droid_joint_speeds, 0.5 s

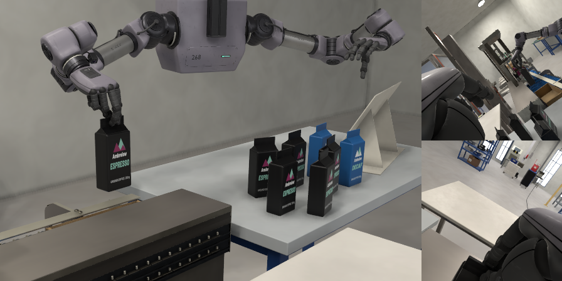R joints 31 63 83 86 -75 -20, 547 -561 1071, 15 21 -97, 93 30 21, 0, tips 14 40 124, 21 52 126, 5 52 124, -12 43 56, -28 40 51. L joints 23 73 106 138 -72 -53, 451 332 1154, 15 -55 -82, -21 80 -57, 96, tips 15 12 123, 26 -106 124, 5 -106 125, -16 -106 122, -40 -102 103. Torso joints 426. Base. Camera 1784 -1059 1354, -82 51 -24, 52 85 3

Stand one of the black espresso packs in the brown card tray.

[0.37, -0.11, -0.51, -0.14, -0.23, -0.33, 1.00, 0.000, 0.000, 0.000, 0.000, 0.000, 0.000, 0.000, 0.000, 0.000, 0.000, 0.000, 0.000, 0.000, 0.000, 0.000, 0.00, 0.00, 0.00, 0.00, 0.00, 0.00, 0.00, 0.000, 0.000, 0.000, 0.000, 0.000, 0.000, 0.000, 0.000, 0.000, 0.000, 0.000, 0.000, 0.000, 0.000, 0.000, 0.000, 0.000, 0.000, 0.000]
